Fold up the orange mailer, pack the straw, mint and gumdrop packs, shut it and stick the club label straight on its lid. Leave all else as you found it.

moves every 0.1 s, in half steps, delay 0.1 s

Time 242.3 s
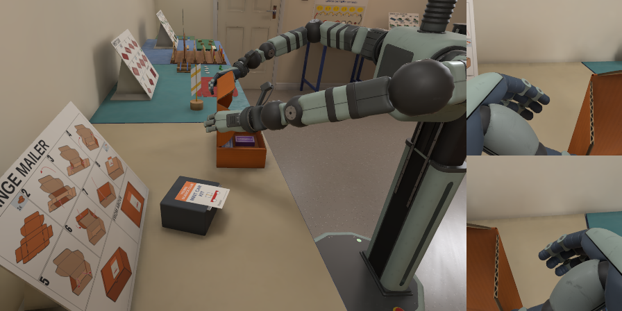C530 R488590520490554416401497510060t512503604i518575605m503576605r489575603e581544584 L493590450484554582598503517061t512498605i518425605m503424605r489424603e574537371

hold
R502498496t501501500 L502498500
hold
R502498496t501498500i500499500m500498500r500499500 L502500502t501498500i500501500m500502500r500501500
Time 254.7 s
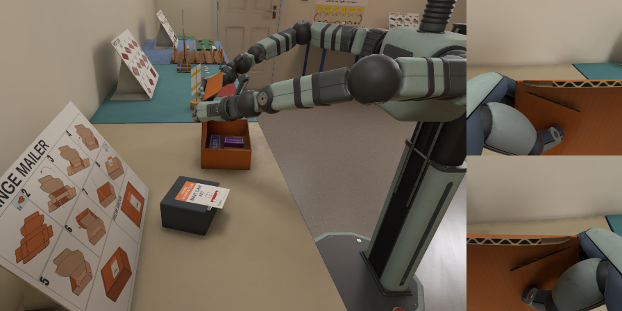C530 R477590500490554417401498511017t510524604i518552605m503554605r489555602e567544572 L480590464486554583599502516008t512469603i518448605m504447605r490445602e565539387

R507498507t502498500i500503500m500502500e503508506 L507498491t500502499i500499499m500499499r500499500
R507498511t502494499i500505500m500505500r500505500 L507498489t500504500i500497500m500497500r500497500
R507498513t502497499i500502500m500502500r501503500 L507498487t500506500i499496500m500498500r500497500
R507498513t502494499i500504500m500505500r501506500 L507498485t501511501i499491501m500493501r500493500
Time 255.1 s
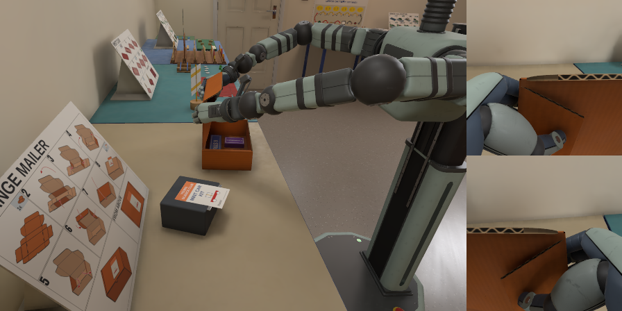C530 R478590502490554417401498511028t512518604i518558605m503559605r489560602e569544573 L481590462486554583599502516018t512474603i518444604m504443605r490441602e566539385

R507496513t502496500 L507498485i500494501m500496501r500497500
R507498513t501493500i500506500m500506500r500506500 L509498485t501511501i500495501m500494500r500495500
R507498513i500504500m500503500r500502500 L510498483t501509501m500497500r500497500
R504498518t500494500i500506500m500505500r500504500 L506498480t501510500i500496500m500495500r500494500
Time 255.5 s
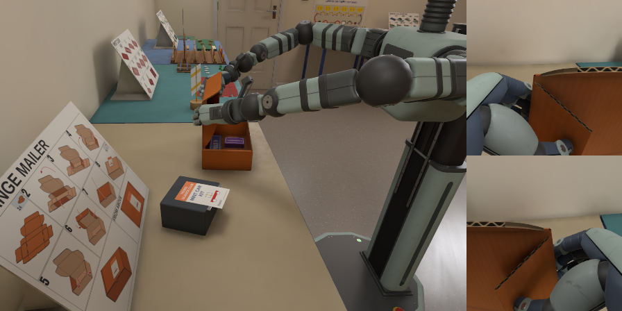C530 R479590505490554417401498511040t513512604i518563605m503565605r490566602e570544575 L483590459485554583599502516037t513486604i517436605m504436605r490435602e567538382

R504498524t500499501i500503500m500502500r500502500 L504498474i500498500m500498500r500497500
R501498532t499498501i500505500m500505500r500505500 L503500464t500505500i500495500m500496500r500495500e510508483
R501496540t499500500i500502500m500503500r500502500 L502500452500502500500t500499501m500497500e514508477
R497488562506498503500t499497500i500505500m500505500r500505500 L502504434496506502500t500500501i500494500m500494500r500494500e516510473
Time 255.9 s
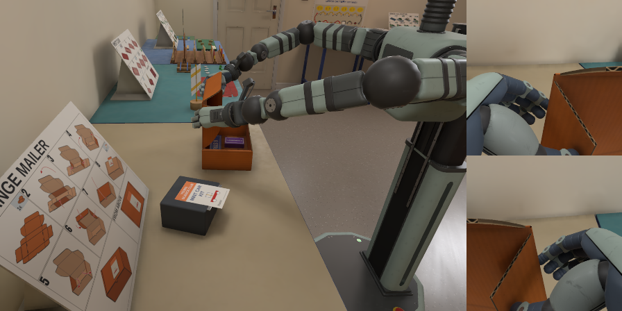C530 R479590511490554417401498511048t513508604i518569605m503569605r490570602e573544577 L483590453486554583599502516050t513495604i517432606m504432605r490430602e570539378

R496478574512494503500t500499500i500502500m500502500r500502500 L502506426490512505500t500499500i500497500m500497500r500497500e516506475
R499464558520490504500t500497500i500504500m500503500r500503500 L503512442483518509500t500503500i500495500m500495500r500495500e509502489
R501452530528486504500t500499500i500501500m500501500r500501500 L503512466479524512500t500502500i500497500m500498500r500498500
R503446516534482505500t500499500i500502500 L502516478477526512500t500504500i500496500m500496500r500496500
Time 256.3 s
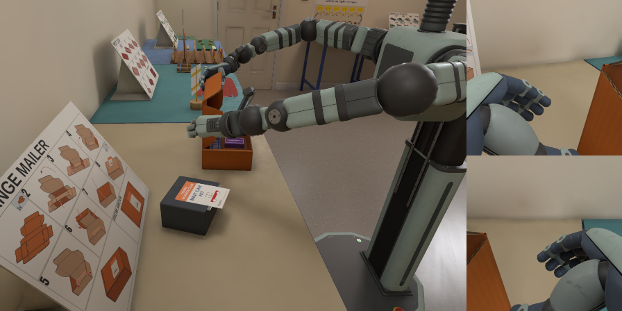C530 R479584525492563423400495506054t512506604i518572605m503573605r490573602e575538579 L483593440491561579600508505056t513495605i517426606m503427605r489424602e572539374

R503446510534482505500 L504516482477526512500t500502500i500498500m500498500r500499500
R502448504534482505500 L503518484477526512500t500503500i500498500m500497500r500498500
R501450494534484505500i500499500 L503516486475526512500i500498500
R498452480534484505500i500499500 L503516490475526512500t500503500i500498500m500497500
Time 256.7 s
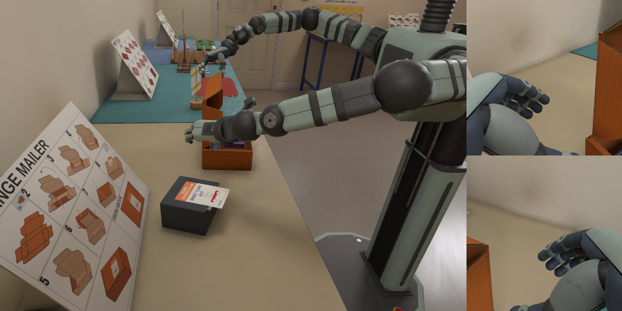C530 R479574527499580440401492491055t512506604i518573605m503573605r490573602e573527574 L483597436499574568597516483062t513498605i517423606m503424605r489422602e570538377

R495458465534482505500 L501518492477526512500i500498500r500499500
R491464441534482505500 L500520496477526514500t500502500i500497500m500497500r500498500
R489468421532484507500 L498520498477526514500t500502500r500497500
R486474406532484507500 L498520500477526512500t500503500i500497500m500497500r500497500
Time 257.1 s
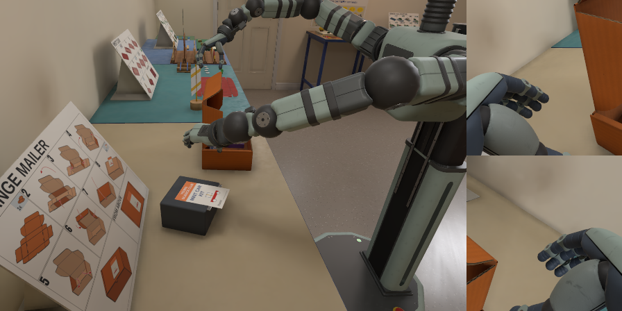C530 R477566518502592462403492476055t512506604i518573605m503573605r490573602e567516562 L483602434503585553590521461068t513501605i517420606m503420605r489420602e567539382

R485476396532484505500 L498520504477526512500
R483478390532484505500 L497520506475524512500t500503500i500497500m500497500r500497500
R483478390532484507500 L497522508475524512500
R485484392530486507500 L497522512477526512500t500503500i500497500m500496500r500496500
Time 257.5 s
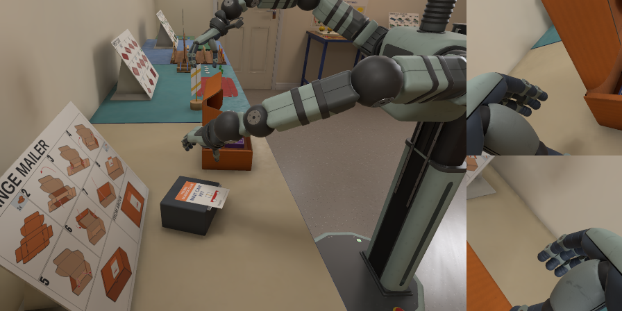C530 R473562496502599485407496463055t512506604i518573605m503573605r490573602e560509536 L481607434504593536578520441075t513505605i518416606m503417605r489417602e563540390

R491494393524488504500 L497522514477526512500r500498500
R501512394516492503500 L495522514475526514500t500503499i500498499m500496500r500496500
R508526404 L495522514475526514500
R509522445 L497522514477526512500t500503499i500496499m500497500r500496500
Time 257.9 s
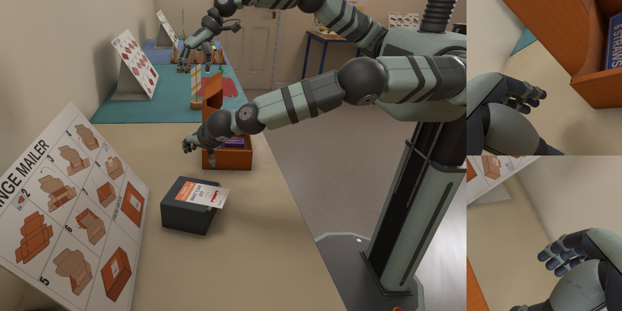C530 R471563473500600500410500456055t512506604i518573605m503573605r490573602e558513513 L480613436500598519563515424081t513508604i518416606m503413605r489413602e560543398

L499520514479524510500t500503499
L501512512485514507500
L503502506494504503500
hold
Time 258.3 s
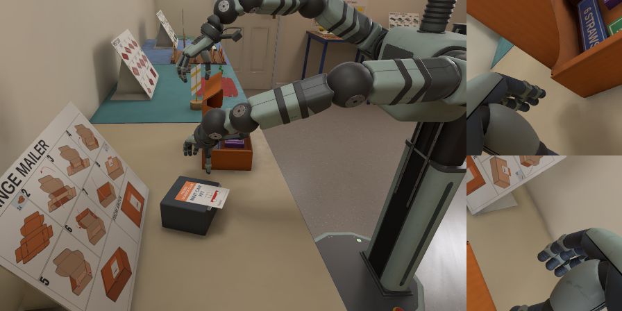C530 R471565469500600500410500456055t512506604i518573605m503573605r490573602e558514511 L478616438495600507551509414081t513511603i518412605m503411605r489410602e559546403

R504498498
hold
hold
hold
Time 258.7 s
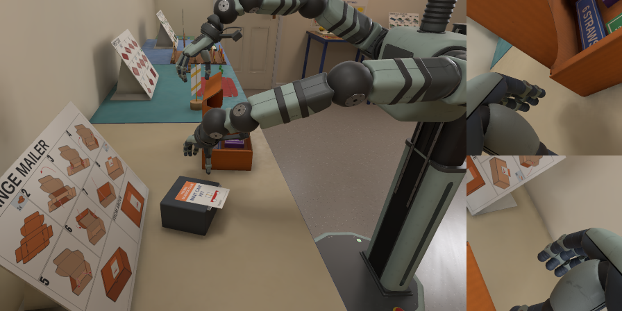C530 R471565469500600500410500456055t512506604i518573605m503573605r490573602e558514511 L478616437495600507551509414081t513511603i518412605m503411605r489410602e559546403

hold
R506500505 L506496503
R505500506
R505500506 L506498503
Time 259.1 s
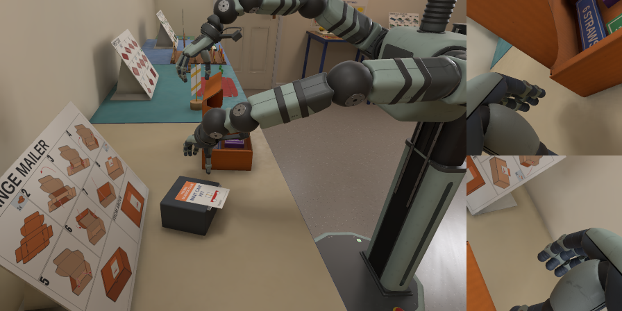C530 R471565469500600500410500456055t512506604i518573605m503573605r490573602e558514512 L478616438495600507551509414081t513511603i518412605m503411605r489410602e559545403

hold
hold
hold
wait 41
R518514502e495506512
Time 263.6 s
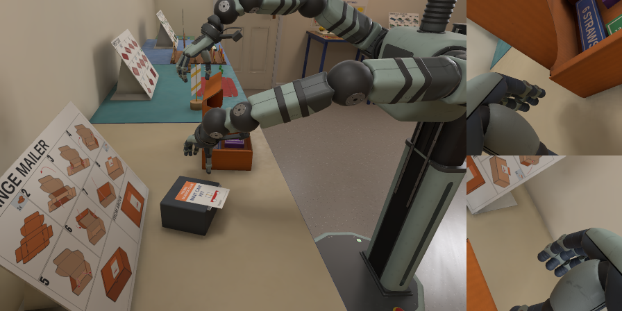C530 R471565469500600500410500456055t512506604i518573605m503573605r490573602e558514512 L479616438495600507551509414081t513511603i518412605m503411605r489410602e559545403

R532526503
R542530504
R546526504
R556524503
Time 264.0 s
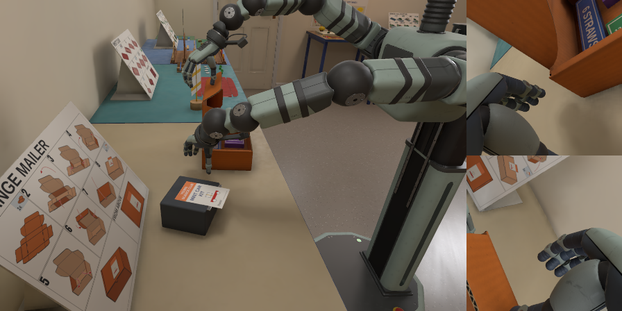C530 R478570469499600500410499456055t512506604i518573605m503573605r490573602e558511521 L479616438495600507551509414081t513511603i518412605m503411605r489410602e559545403

R564524502
R564526504
R562530503
R560536503t501499500
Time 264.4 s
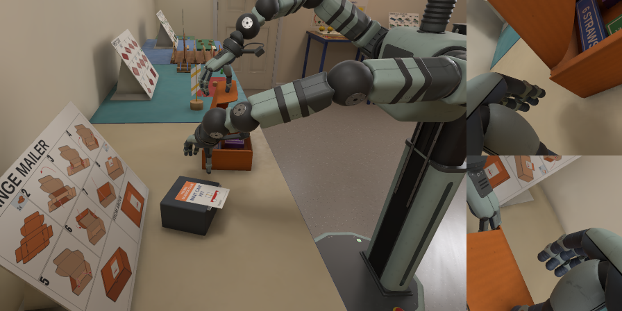C530 R490575470499600500410499456054t512507604i518573605m503573605r490573602e561507530 L479616438495600507551509414081t513511603i518412605m503411605r489410602e559545403

R556540503e496510524
R550542502e492516519
R544544502500498498500
R540544501
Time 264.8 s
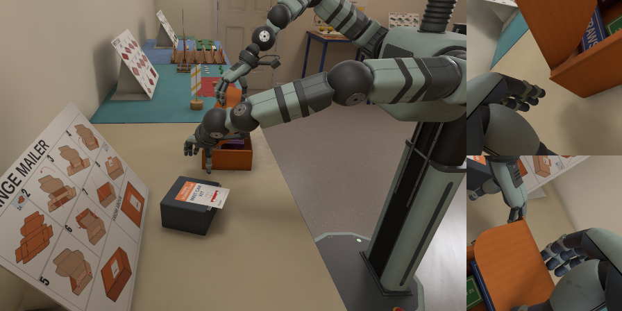C530 R501584470499600500410499456056t513505604i518574605m503573605r490573602e560509535 L479616438495600507551509414081t513511603i518412605m503411605r489410602e559545403

R536540501
R522526502
Ri500499500
R502502500
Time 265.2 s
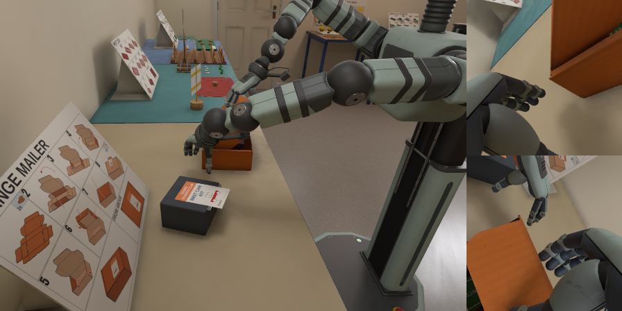C530 R507590470500600500411500455056t513505604i518573605m503573605r490573602e560510536 L479616438495600507551509414081t513511603i518412605m503411605r489410602e559545403

hold
Rt500502501
hold
Ri500499501
Rt500499500i500498500
Rt500504500i500496500m500499500r500497500
Rt500506500i500495500m500498500r500494500
hold
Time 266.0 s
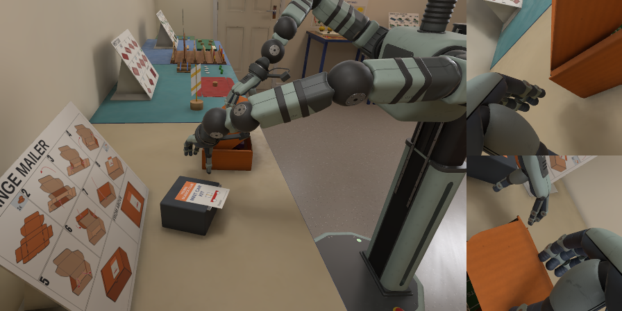C530 R507591470500600500411500455054t513505605i518572605m503572605r490572602e560510536 L479616438495600507551509414081t513511603i518412605m503411605r489410602e559545403

Rt500506500i500496500m500498500r500496500
Ri500496500m500498500r500497500
Rt500505499i500495500m500498500
Rt500505499m500498500r500498500
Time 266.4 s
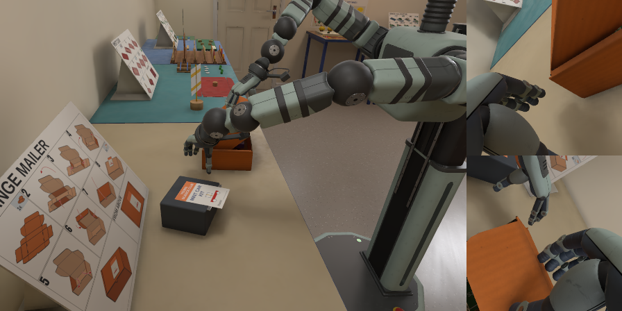C530 R507591470500600500411500455049t513509605i518570605m503570605r490566602e560510536 L479616438495600507551509414081t513511603i518412605m503411605r489410602e559545403

Ri500495500m500498500r500497500
Rt499503500m500497500r500496500
Rt499502500
Rt499501500
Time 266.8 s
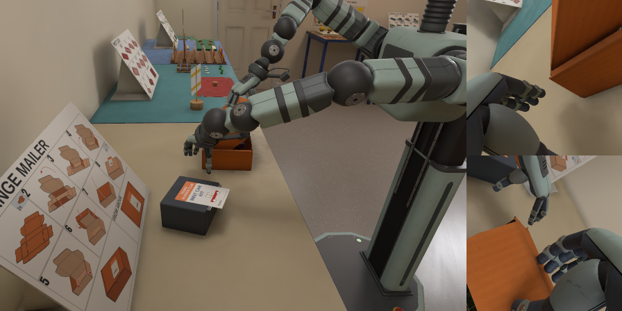C530 R507591470500600500411500455044t513511604i518568606m503567605r490563602e560510536 L479616438495600507551509414081t513511603i518412605m503411605r489410602e559545403

Rt499500500
hold
hold
Ri500498500
hold
Rt500499500
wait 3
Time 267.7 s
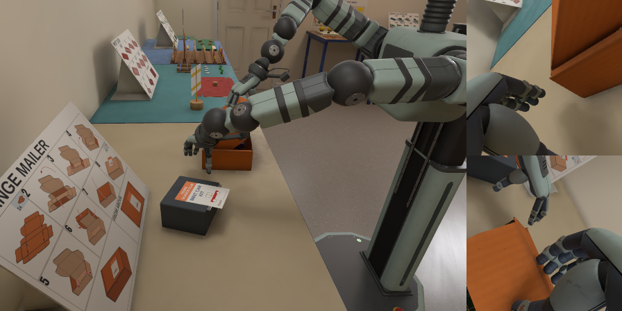C530 R507591470500600500411500455044t513510604i518567606m503566605r490562602e560510536 L479616438495600507551509414081t513511603i518412605m503411605r489410602e559545403

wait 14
L506504545
R504502500 L509512587
R508516501500500502500 L515512602
R512530497497500508500m500501500 L519508584
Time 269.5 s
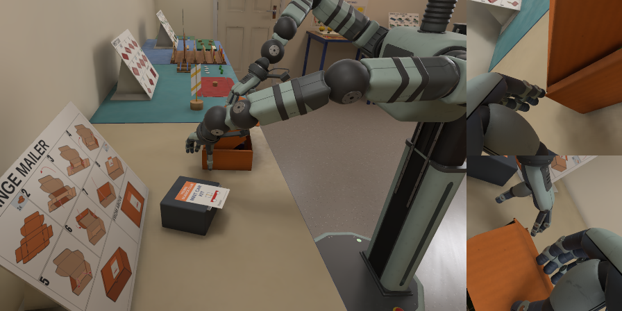C530 R507591470500600500410500455044t513510604i518567606m503566605r490562602e559511535 L480618449495600507551509414081t513511603i518412605m503411605r489410602e558545410

R506530497490500517500t500499500i500501500m500502500r500502500 L516502548
R498524500486498527500t500501500r500505500 L509500515
R492518503483498533500t500501500i500504500m500503500r500508500 Li501499500
R488514505483500535500t500503500i500499500m500499500r500504500 Li502498500
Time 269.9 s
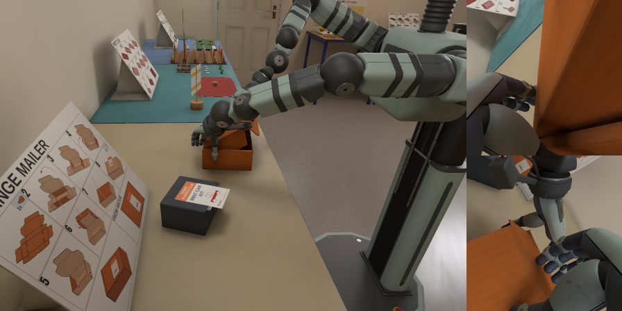C530 R507597469486599493412484455050t513505604i518567606m503568605r490565602e558515540 L482619458494600507552509415081t513511603i516412604m503411605r489410602e558544413

R488512505483500535500t499506500i500501500m500500501r500502500
R488514505483500533500t498504500i500499499m500499500
R492526505t499511500i500496499m500499499r500496500 Li503499500
R500540504500502502500m500499499r500495500
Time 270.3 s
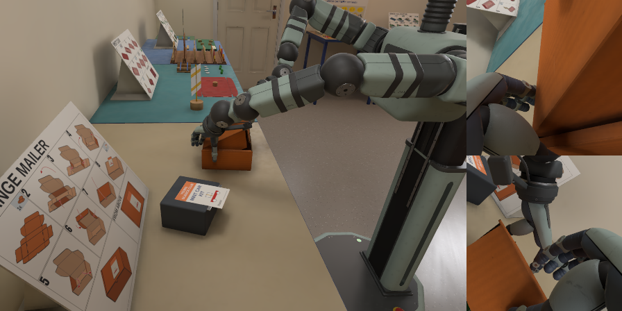C530 R505599470465592482418460458053t515502604i518567605m503568605r490568602e557523545 L481619458494600507552509415081t513511603i516411604m503411605r489410602e558544413

R504544500507502491500i500498500m500499500e489526489
R506538499507502485500t498507501i500504501m500502501r500504500 Li504501501
R504522498505500490500
Rt497508500i500503500 Li504502501
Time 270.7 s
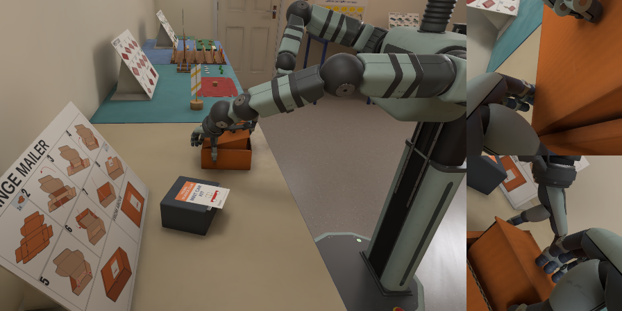C530 R506608470472595486415468458052t514503604i518567605m503568605r490567603e555526543 L481619458494600507552509415081t513511603i516409604m503411605r489410602e558544413

Rt498509500i500496500m500498500r500499500 Li504502501
Rt499512500i500493500m500496500r500494500 L508500503500502500500
Rt499513499m500496499r500493500 Li504503501
Rt499515499i500493499 Li504503501
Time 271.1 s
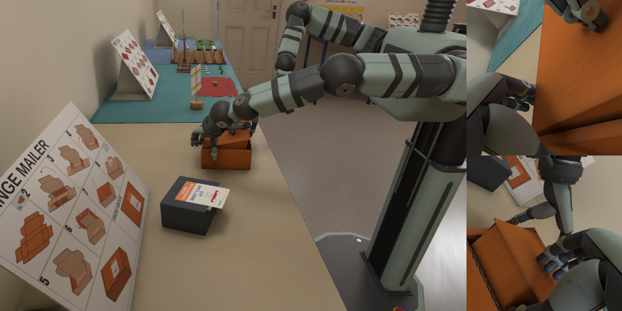C530 R506608470472595486415469457052t514503605i517568606m503568606r490565603e555526543 L481619458494600507552509415081t513511603i517410604m503411605r489410602e558544413

Rt499516499i500492499m500497499
Li504502501
Rt499509500i500495499m500499500
Li504502501
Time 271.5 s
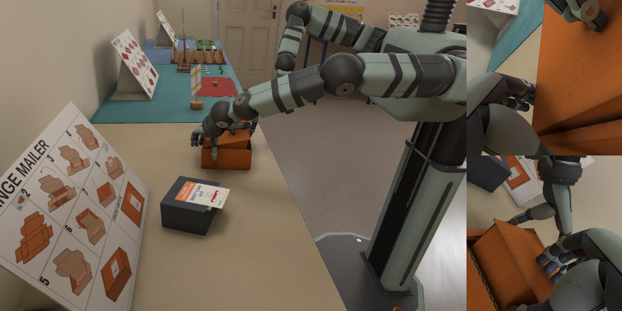C530 R506608470472595486415468457050t514504604i517567605m503567605r490562603e555526543 L481619458494600507552509415081t513511603i518410604m503411605r489410602e558544413

Ri500495500
R500502502502500498500t499508500i500497500
R500500504502500496500t500503500i500499500
R499500506505500494500t499500500i500501500m500501500
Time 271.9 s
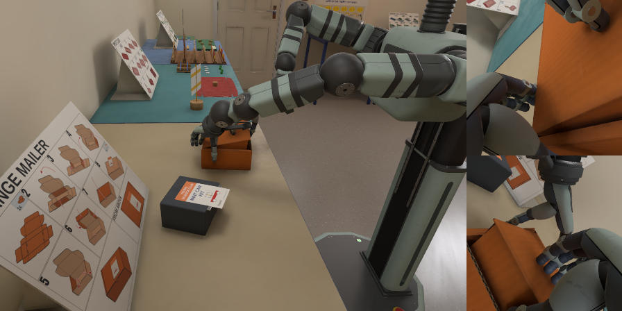C530 R507608470473595486415469457053t515502604i517568605m503567605r490562603e555526543 L481619458494600507552509415081t513511603i518410604m503411605r489410602e558544413

R499500508505502492500t499500500r500501500
R497500510505502490500
R499500510505500492500t499501500i500501500m500501500r500502500
R501500510505500494500t498500500i500502500m500502500r500503500 Li502502501
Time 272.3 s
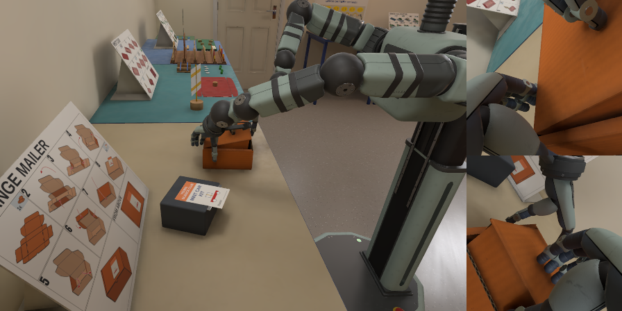C530 R507608471478597488413475457056t516500604i518569605m503568605r490563603e555524542 L481619458494600507552509415081t513511603i520411604m503411605r489410602e558544413

R503502508505500494500t498497500i500507500m500508500r500507500 Li501502501
R507504507t497500500r500505500
R512504503t497498500i500509499m500510500r500508500 Li500502501
R514504501t498500501i500506500m500505501r500509500 Li499501500
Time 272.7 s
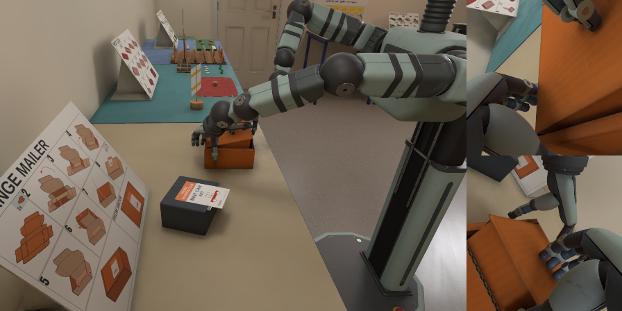C530 R508609473480598490413478456067t513498604i518577605m503577605r490570603e556523543 L482619458495600507551509415081t513511603i520412605m503411605r489410602e558544413

R514506501t500496500i500508499m500507500r500512499
R516510501500500500500t500498500i500505500m500504500r500507499 Li499500500
R520520502498500502500t500496499i500506499m501505500r500507500 Li499499500
R520526500498500504500t500498500i500504500r500504500 Li499499500
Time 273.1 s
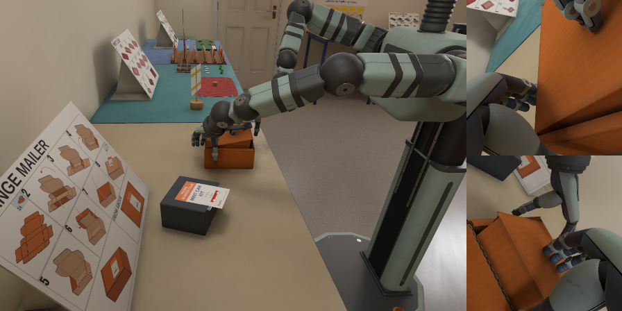C530 R511611473479597489413477457079t513495604i517586604m503586605r490581602e555525543 L482619458495600507551509415081t513511603i519412605m503411605r489410602e558544413

R518528500498498504500t500499500i500502500 Li499499500
R516528499500498504500t500502500i500497501m501498501
R512518501t500502500i500495501m501496501
R506508499m501494501
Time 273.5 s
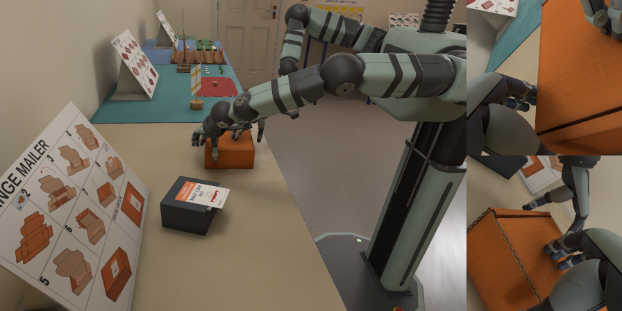C530 R513616474476596489414473457080t513495604i517586605m503589605r490584602e554528543 L482619458495600507551509415081t513511603i518412605m503411605r489410602e558544413

R504502498500500498500i500497501m501493501
Ri500497501m500492501
R504504500m500492501
Ri501497500m500491501
Rm500491501
Ri501497500m500490501
Ri500498501
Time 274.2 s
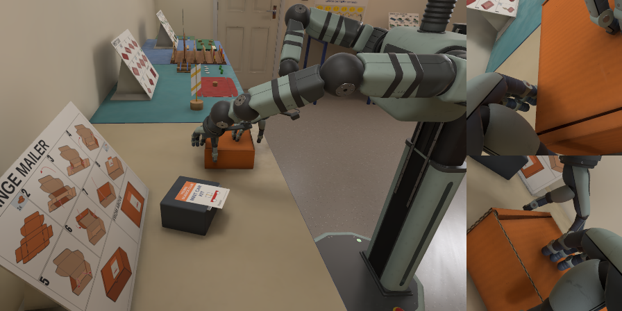C530 R513615473476596488414473457076t513495604i518583606m503586605r490584602e554528543 L482619458495600507551509415081t513511603i518412605m503411605r489410602e558544413

Rm500489501
hold
Rm500489501
hold
Rm500489501
hold
Rm500489501
Ri499500500
Ri500501500m500489501
hold
hold
Rm500488500
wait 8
Rm501490501
hold
hold
Rm500490501
hold
hold
hold
Rm500491501
hold
hold
hold
hold
hold
Rm500491500
hold
hold
hold
hold
hold
Rm500492501
hold
R506490503i500499500m500491501r500499500 L500482500
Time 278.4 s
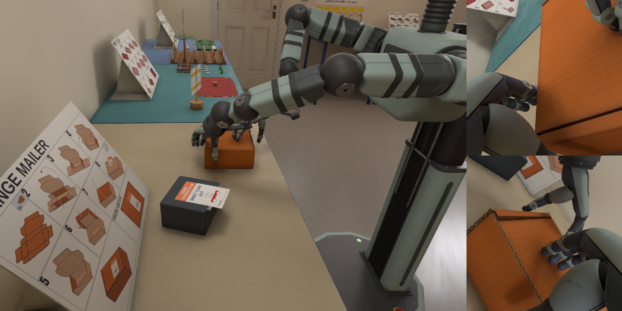C530 R513615473475596488414473457075t513495604i518583606m503583605r490584602e554528544 L482619458495600507551509415081t513511603i518412605m503411605r489410602e558544413

R510450505500500496500 L496444500
R507422507496502498500t500503501i500499500m500497500r500497500e522456528 L495412492502498502500
R503432512492504497500i500501500m500503500e521470534 L504408472502492504500
R494458518488506497500t500512501i500496500m500499499r500495500 L515426447504486504500
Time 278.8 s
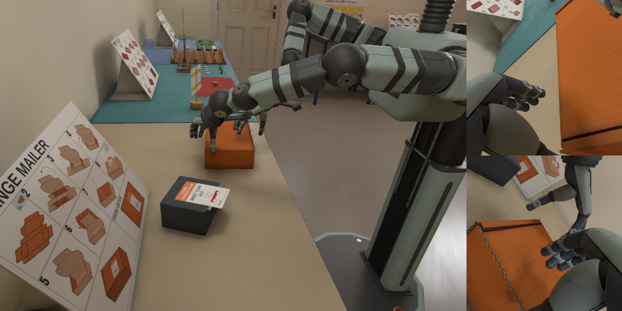C530 R514605475477596486413473458070t513497605i518582606m503576606r490582602e558521549 L480607457494600507552510415081t513511603i518412605m503411605r489410602e559532409

R488476517488506497500t500501500i500499500m500501500r500498500 L525458424506482505500
R486486517488504497500t500501499i500497499m500498499r500496500 L530480406505478506500e533456419
R486488519488504497500t500500499i500497499m500499500r500496500 L535490401505476506500e537468415
R486490519486506499500m500496500r500495500 L537490403505474506500
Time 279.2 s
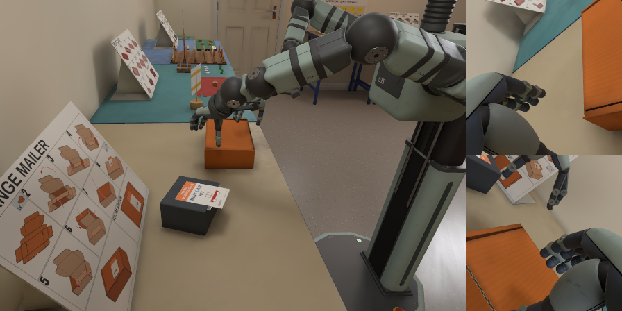C530 R511600478479595479411472464064t513501605i518579605m503576605r490578602e561521556 L485598439488599509564515425081t513511603i518412605m503411605r489410602e566520392

R488490519486506499500t500504500i500495500r500496500 L536490405505476508500
R488492521488504497500t500505500i500494500m500495500r500495500 L534488405505476508500
R486490521488504497500t500505500i500494500 L534490405505476506500
R488490519488506497500t500504500i500494500m500495500r500495500 L535492403505474506500
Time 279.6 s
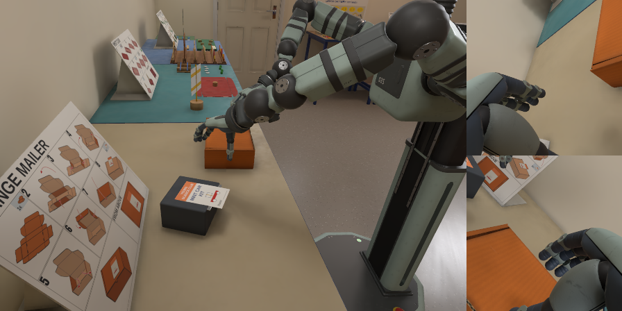C530 R508598483480593471409471470053t513506605i518572605m503571605r490572602e564524562 L492596418480597511576522439081t513511603i518412605m503411605r489410602e577516377

R488490519488506497500t500504500i500495500 L535492403505474506500
R488490519488506497500t500504500i500495500m500495500r500495500 L534490405505476506500
R486490521486506497500t500504500i500496500 L536490405505476506500
R488490521486504497500t500504500i500495500m500495500r500495500 L534490405505476508500
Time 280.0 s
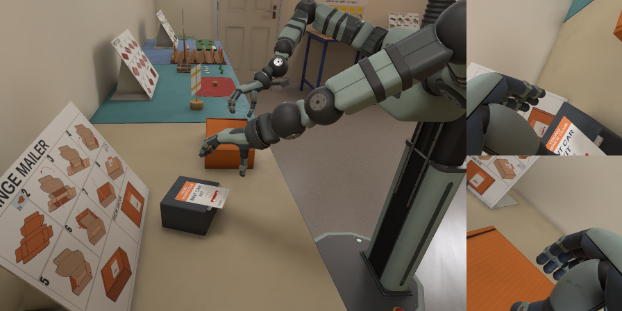C530 R505596486480591463407470476043t513511605i518566605m503566605r490566602e567525567 L498594397473596511585529455081t513511603i518412605m503411605r489410602e589515365

R488490521488504499500t500504500 L534490405505474508500
R488490521488506499500t500504500i500496500m500495500r500495500 L534490405505474506500e562518455
R486490521488506497500t500504500i500496500 L536490405505476506500
R486490519488504497500t500504500i500496500m500495500r500495500 L531492420503480506500
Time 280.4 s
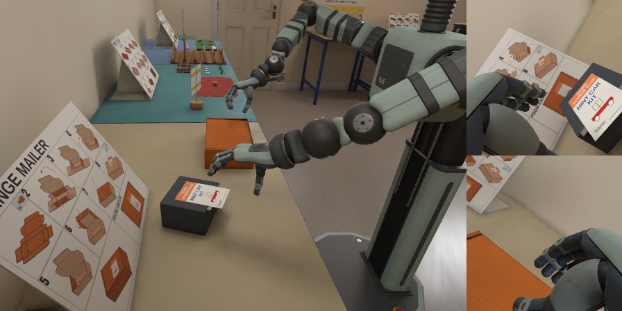C530 R502594491480587456406470483033t513515605i518561605m504560605r490561602e570527571 L505592376466593509590536473081t513511603i518412605m503411605r489410602e604519354

R488490519488504497500t500505500i500496500 L516496459502488502500
R486492523486506497500t500505500i500496500m500495500r500495500 L505498490
R486492523486506497500t500505500i500496500
R488490521488506497500t500505500i500496500m500495500r500495500
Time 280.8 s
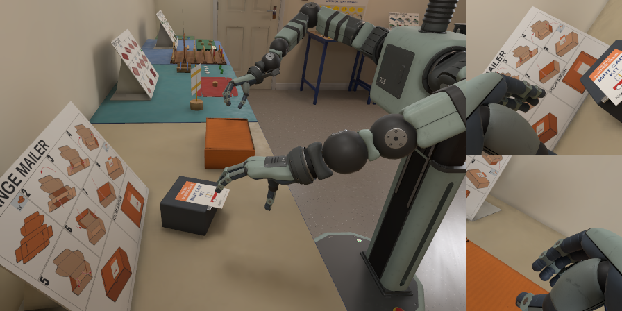C530 R499592495481583448405471489022t513520605i518556605m504555605r490556602e572529574 L507592368464593508591537481081t513511603i518412605m503411605r489410602e607520353

R488490521488506499500t500505500i500496500
R488490519488504499500t500505500i500496500m500495500r500495500
R488490519488504497500t500505500i500496500
R488490521486506497500t500505500i500496500m500495500r500495500
